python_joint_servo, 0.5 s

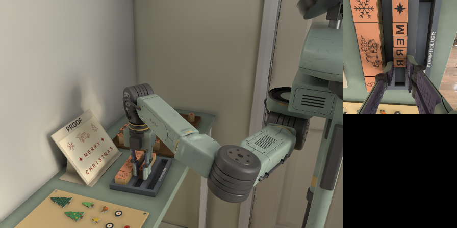R joints -84 96 78 115 80 99 49, 615 195 41, 0 0 -100, -99 -16 0, 23. Torso joints 585. Base. Camera 170 936 633, 38 -82 -42, -91 -42 0
arm.servo_j([-1.473, 1.669, 1.355, 2.005, 1.393, 1.726, 0.849])
arm.gripper.move(0.023)
torso.move(0.585)
base.move(0.000, 0.000, 0.000)

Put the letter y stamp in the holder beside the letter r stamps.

arm.servo_j([-1.476, 1.706, 1.354, 1.998, 1.359, 1.712, 0.853])
arm.gripper.move(0.028)
torso.move(0.586)
